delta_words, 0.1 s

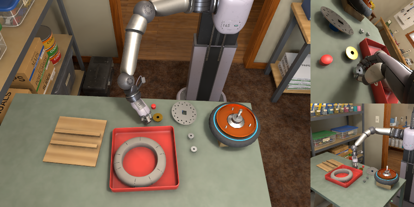R -50 957 605, 0 100 0, 65 0 -76, 17, tips 13 25 104, 21 55 105, 6 55 105, -9 35 48. Base. Camera 984, 0 81 58, 100 0 0

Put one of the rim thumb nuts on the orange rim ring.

R right 21 up 34 near 1 ccw 4 close 15t502516495i498492498m500492497r500500500 B500500500
